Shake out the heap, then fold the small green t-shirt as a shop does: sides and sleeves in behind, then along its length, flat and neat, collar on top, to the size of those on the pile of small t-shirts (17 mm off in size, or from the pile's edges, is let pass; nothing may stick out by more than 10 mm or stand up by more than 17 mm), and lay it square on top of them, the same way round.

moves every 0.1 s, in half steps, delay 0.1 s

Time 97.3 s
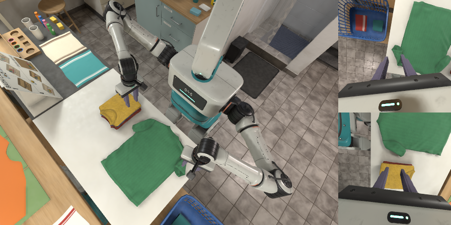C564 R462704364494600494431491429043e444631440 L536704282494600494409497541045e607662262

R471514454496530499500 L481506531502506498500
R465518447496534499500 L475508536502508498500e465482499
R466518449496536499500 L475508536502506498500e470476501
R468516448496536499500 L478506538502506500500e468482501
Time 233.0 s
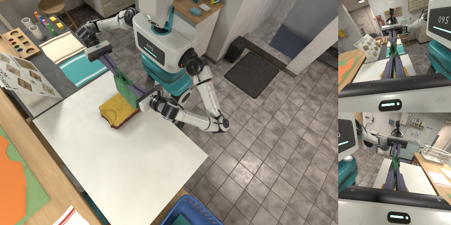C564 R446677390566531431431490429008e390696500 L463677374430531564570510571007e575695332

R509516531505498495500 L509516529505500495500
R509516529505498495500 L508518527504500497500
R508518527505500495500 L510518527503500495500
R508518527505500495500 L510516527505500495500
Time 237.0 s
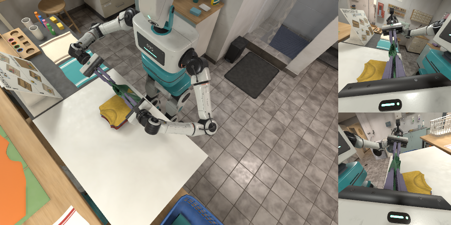C564 R435698387577529443436540435008e393703497 L452698371441529575564460566007e562704332

R491510491 L490510489
hold
hold
hold
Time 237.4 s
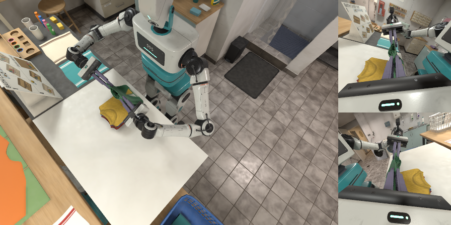C564 R433701385578529444437545436008e393703494 L450701368442529576562455564007e559705332

hold
hold
hold
R495508493505500495500 L495508493503500493500
R488518486511500492500 L488518486506498489500
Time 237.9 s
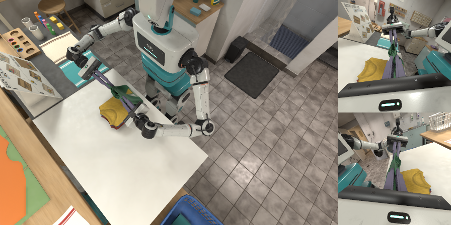C564 R433701385578530444437545437008e393703494 L450701368442529576562455564007e559705332

R483522482513500492500 L483522482508498489500
R483520482513500492500 L485520482508498489500
R485520484513500494500 L485520482508498487500
R485520484513500494500 L485520484506500487500
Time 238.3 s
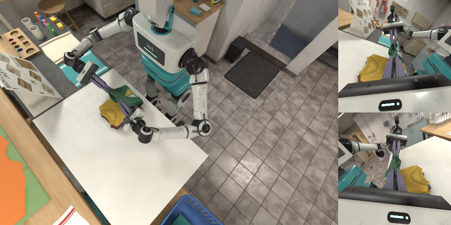C564 R429705381580530447441555441008e393704489 L446705365444529577556445562007e555705332

R485520484513502492500 L485520484506500489500
R486518486513502492500 L488520486508498489500
R488518488513500492500 L490518487508498487500
R488518488513502492500 L488518488508498487500
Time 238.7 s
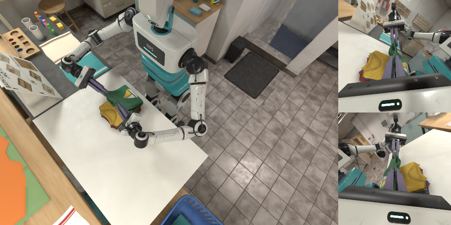C564 R426710378581530450444564447008e392704484 L444710361446530579551436558007e550705332

R488520486513502494500 L488520486508498487500
R488520486513500494500 L488518488508498487500
R488518488513500492500 L490516487508498487500
R490516489513502492500 L490518489508498489500
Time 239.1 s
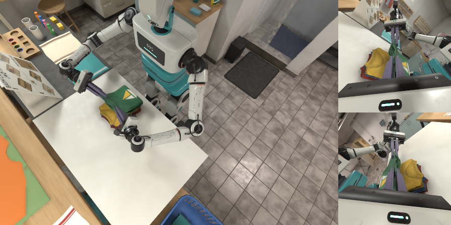C564 R424714375583530452448572454008e392704478 L441714359449530580543428555007e545705331

R493516491513502492500 L490516489510498488500
R491516491513502492500 L492516489508498487500
R490516489513502492500 L492516489508496487500
R490516489515502492500 L491516491508496487500
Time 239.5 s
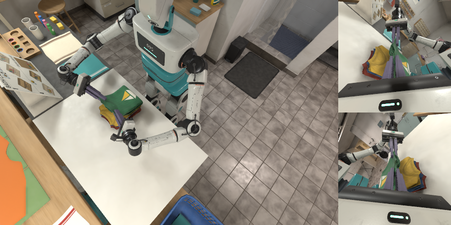C564 R422718373584529454452579462008e393704474 L439717356450529582535421550007e541705331

R493516491515502492500 L493516491510498486500
R493514493515502490500 L493516491512498484500
R493514493517502489500 L493516493512496484500
R493516493517502489500 L495516493512496484500
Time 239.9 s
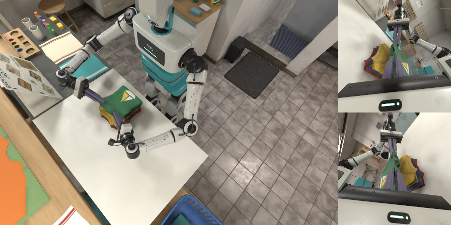C564 R420721371585528456458586472008e393704470 L437721354452528583525413544007e537705332

R495516493517502489500 L495514493512496486500
R493514493517504489500 L493514493512498486500
R495512493517504489500 L495512493512498484500
R495512495515502490500 L497512494510496484500
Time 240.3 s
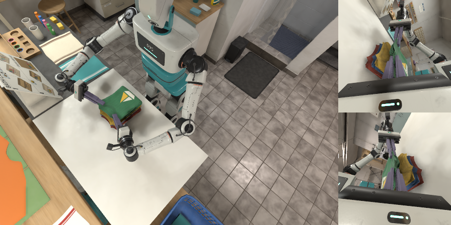C564 R418724369587526458465592484008e394704465 L436724353453525584514408535007e534705332

R495512497515502490500 L497512496510496486500
R497512496515504490500 L497512496512496486500
R497512496515504490500 L495510497512498486500
R497510496515502490500 L495510497510498488500
